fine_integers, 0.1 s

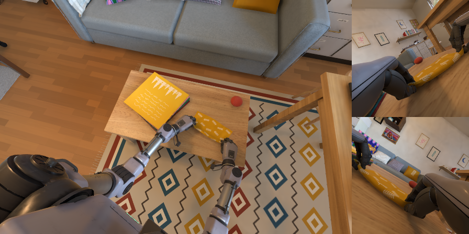R 514 -106 443, 52 30 -80, 77 23 59, 0, tips 14 35 124, 20 48 125, 5 51 124, -11 51 122, -29 53 110. L 511 101 443, 52 -29 -80, -78 22 -59, 0, tips 15 -38 124, 21 -52 126, 5 -53 125, -11 -52 122, -29 -52 110. Base. Camera 206 31 1319, 30 20 -93, 56 -83 0
51361,-10582,44312,15984,22398,8314,0,1399,3455,12431,2047,4796,12481,500,5097,12438,-1115,5147,12157,-2932,5309,10976,51134,10148,44337,-16151,22284,-8244,0,1523,-3771,12420,2081,-5185,12566,500,-5313,12469,-1117,-5176,12176,-2918,-5243,11000,0,0,0

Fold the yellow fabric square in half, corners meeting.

51355,-10585,44315,15982,22400,8315,2206,1524,2765,12428,2253,6665,12497,500,6565,12500,-1268,6627,12210,-3186,6376,10977,51126,10151,44339,-16149,22287,-8246,2205,1523,-2743,12470,2183,-6705,12554,500,-6536,12566,-1196,-6540,12181,-3157,-6399,10958,1,5,2
